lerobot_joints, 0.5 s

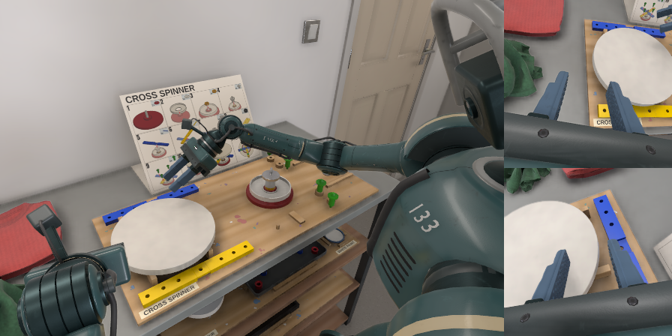R joints 56 29 -40 75 -104 60 -29, 654 -115 111, 49 65 -58, 80 -60 -1, 47. L joints 46 48 -26 108 -109 68 -2, 560 206 190, 62 -52 -58, -64 -77 0, 47. Torso joints 336. Base. Camera 200 411 588, 33 -77 -54, -91 -41 3
{"right_j1.pos": 56.0, "right_j2.pos": 28.8, "right_j3.pos": -40.3, "right_j4.pos": 75.5, "right_j5.pos": -103.7, "right_j6.pos": 59.8, "right_j7.pos": -28.8, "right_grip.pos": 43, "left_j1.pos": 45.9, "left_j2.pos": 48.4, "left_j3.pos": -26.2, "left_j4.pos": 108.1, "left_j5.pos": -109.3, "left_j6.pos": 68.2, "left_j7.pos": -2.3, "left_grip.pos": 43, "t1.pos": 335.7, "forward.pos": 0.0, "left.pos": 0.0, "turn_left.pos": 0.0}

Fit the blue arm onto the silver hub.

{"right_j1.pos": 58.9, "right_j2.pos": 27.6, "right_j3.pos": -36.0, "right_j4.pos": 52.7, "right_j5.pos": -89.3, "right_j6.pos": 66.3, "right_j7.pos": -59.1, "right_grip.pos": 43, "left_j1.pos": 45.9, "left_j2.pos": 48.5, "left_j3.pos": -26.2, "left_j4.pos": 108.1, "left_j5.pos": -109.3, "left_j6.pos": 68.2, "left_j7.pos": -2.3, "left_grip.pos": 43, "t1.pos": 335.8, "forward.pos": -0.1, "left.pos": 0.0, "turn_left.pos": 0.0}
